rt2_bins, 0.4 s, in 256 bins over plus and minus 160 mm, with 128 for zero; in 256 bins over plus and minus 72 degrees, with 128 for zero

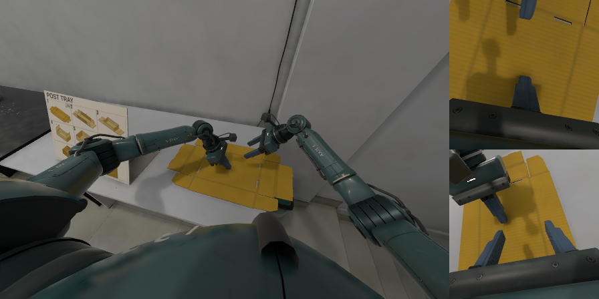R 552 27 84, -1 71 -71, 100 -4 -6, 70. L 493 103 18, 2 -46 -89, -100 -2 -1, 0. Base. Camera 106 20 535, 67 17 -72, 25 -97 0

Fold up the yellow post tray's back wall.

0 129 136 117 128 128 128 93 96 119 128 128 128 128 255 128 128 128
